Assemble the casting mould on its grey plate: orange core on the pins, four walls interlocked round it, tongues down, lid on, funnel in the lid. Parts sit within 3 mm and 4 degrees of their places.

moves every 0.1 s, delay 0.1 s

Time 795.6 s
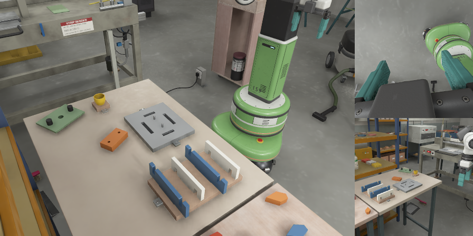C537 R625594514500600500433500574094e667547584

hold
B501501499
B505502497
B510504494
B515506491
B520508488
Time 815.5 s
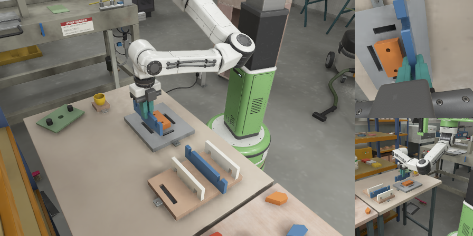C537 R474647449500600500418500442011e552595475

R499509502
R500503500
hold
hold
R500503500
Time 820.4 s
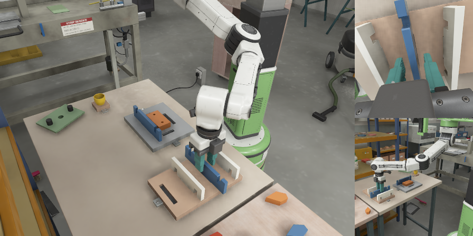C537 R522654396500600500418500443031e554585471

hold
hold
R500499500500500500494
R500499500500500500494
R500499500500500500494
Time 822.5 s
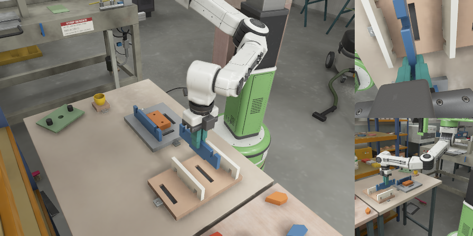C537 R517642407500600499418500443011e562582477

R479499551e513510521
R479500552e511510519
R479500552e509511518
R479500552e506511516
R479501551e504511514
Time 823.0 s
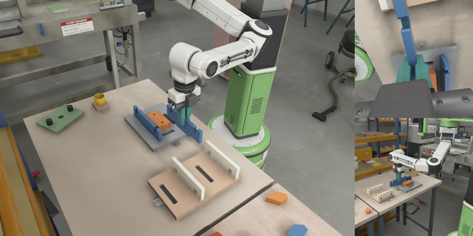C537 R505641437500600499418500443011e569587488

R479504551e502513513
R479508549e500515512
R481513544e498516512
R485518536e499509507
R491518522e501500502
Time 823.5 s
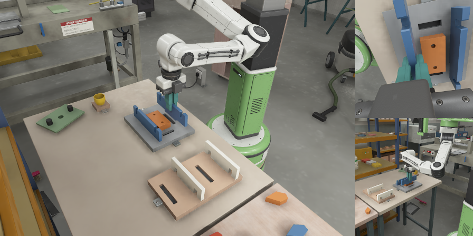C537 R495646461500600500418500443011e570594495

R496515510e502496499
R499508503e501497499
hold
hold
R500503499
R500508500
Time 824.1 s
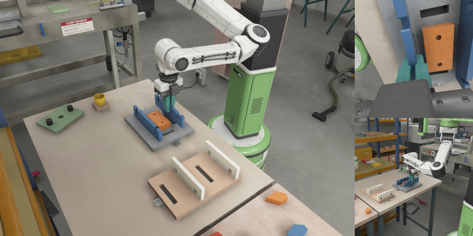C537 R493651466500600500418500443011e570594496

R500511500
R500512500
R500511500
R500510500
R500510500
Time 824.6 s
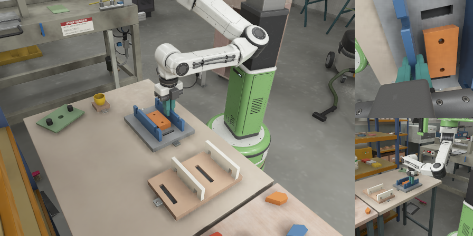C537 R493655465500600500418500443011e570596497

hold
hold
R500505500
R500501500500500500512
R500500500
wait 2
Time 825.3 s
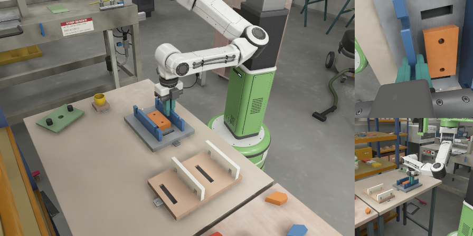C537 R493655465500600500418500443016e570596497

R500499500
hold
hold
hold
R500493500
R500486499
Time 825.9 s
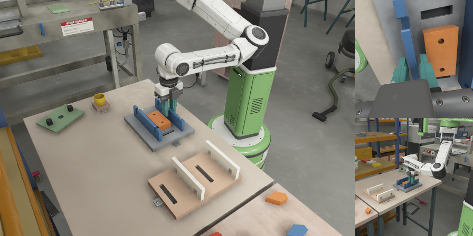C537 R493655465500600500418500443023e570596497

R502479497
R505476493500500500513
R515479480
R524486467
R530492458e509482500
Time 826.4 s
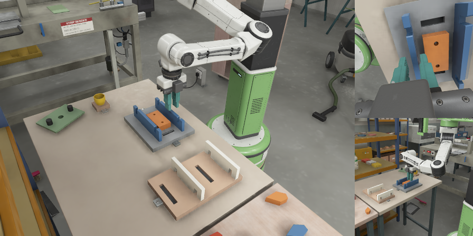C537 R497645459500600500418500443023e571591495

R532495454e507483498
R533498453e503487496
R533500453e500491494
R533500453e498491491
R534500453e496491488
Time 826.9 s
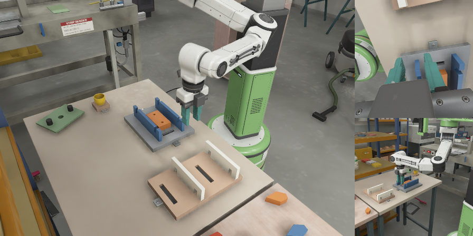C537 R514643435499600501418500443036e574583493

R534500453e494492486
R533501454e492493484
R531503457e490494483
R527505461e488497483
R519506472e490498487
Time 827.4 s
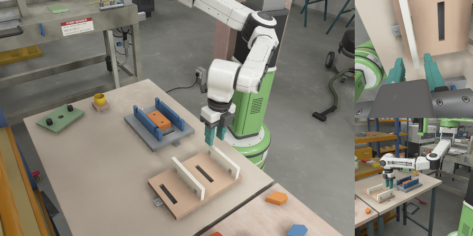C537 R532644412499600501418500443036e570579486

R511507484
R504505494
R501502498
R500500500
hold
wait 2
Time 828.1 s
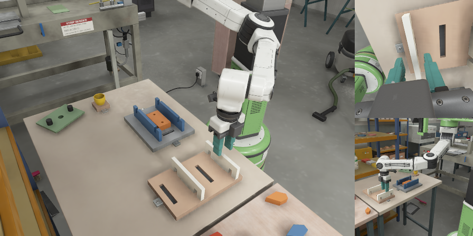C537 R536646405500600500418500443036e567579481

R500504501
R500510501
R500517500
R500520500500500500473
R500517500
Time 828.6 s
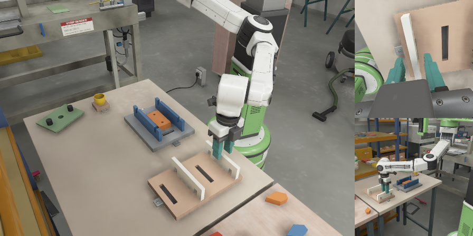C537 R536651405500600500418500443036e566581482

R500511500
R500505500
hold
hold
R500500500500500500489
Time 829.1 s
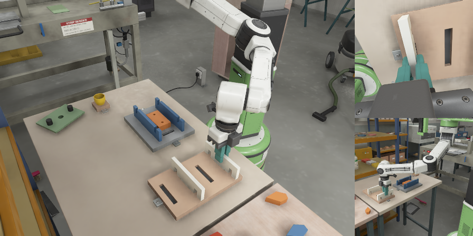C537 R536655405500600500418500443011e565584482

hold
hold
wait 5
R500495500
R499489500500501500500
R499481501499506500500
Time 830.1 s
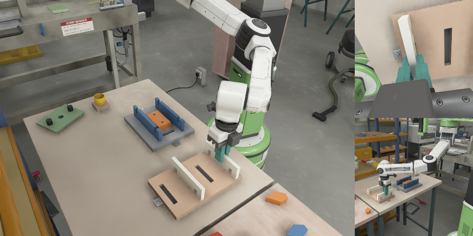C537 R536654405500600500418500443011e565584482

R497476503500512500500e507485501
R493475507500516500500e508484502
R488478510500519501500e507488503
R485482514500519501500e507492505
R483486516500519501500e506494505
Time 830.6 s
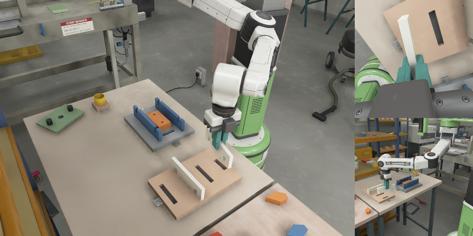C537 R532643409499600500406499465011e568578483

R482490517500519501500
R481492518500519501500
R480494518501518501500
R480496518501518501500
R480497518500519501500
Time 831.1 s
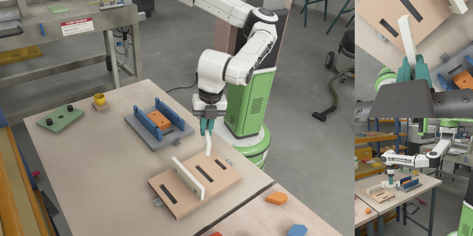C537 R522638418498600500400498499011e571576485

R480498519500519501500e502498502
R480499519500519500500e500497499
R479500518500519500500e499498498
R479500519501518501500
R480499519501518501500
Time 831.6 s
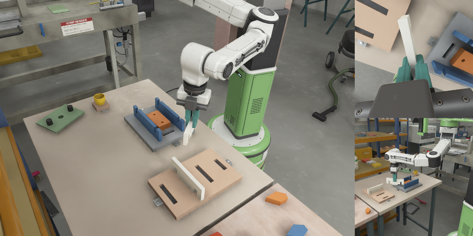C537 R511638427497600501406497533011e571576486

R480500519501519501500
R480500519501519501500
R480501519501519501500
R480501518500519501500
R480502518500518501500e495498493
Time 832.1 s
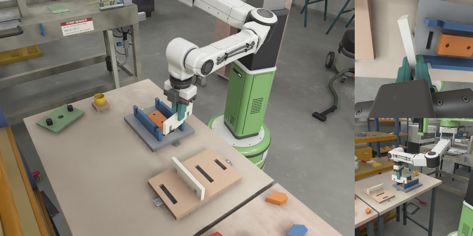C537 R501638437496600504423495563011e570576484

R481503518501518500500
R485505515501515500500
R489506510500511500500
R495504505500506500500
hold
